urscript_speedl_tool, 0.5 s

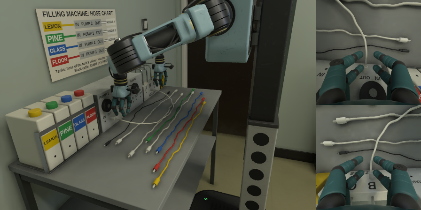R 1 406 1396, 1 100 0, -45 0 -89, 21, tips 19 -19 131, 19 19 131, -19 19 131, -19 -19 131. L -185 407 963, -6 100 2, -31 0 -95, 22, tips 18 19 131, 19 -19 131, -19 -19 131, -19 19 131. Base. Camera 501, -2 37 93, 100 5 0

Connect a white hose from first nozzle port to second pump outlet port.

speedl(in_tool([0.109, -0.100, -0.006, -0.04, 0.03, 0.97]), a=5) # right
rq_move(206) # right
set_thumb([0.000, 0.000, 0.000]) # right
set_index([0.000, 0.000, 0.000]) # right
set_middle([0.000, 0.000, 0.000]) # right
set_ring([0.000, 0.000, 0.000]) # right
speedl(in_tool([0.114, 0.105, -0.018, -0.01, 0.12, -0.98]), a=5) # left
rq_move(207) # left
set_thumb([0.000, 0.000, 0.000]) # left
set_index([0.000, 0.000, 0.000]) # left
set_middle([0.000, 0.000, 0.000]) # left
set_ring([0.000, 0.000, 0.000]) # left
set_base([0.000, 0.000, 0.000])
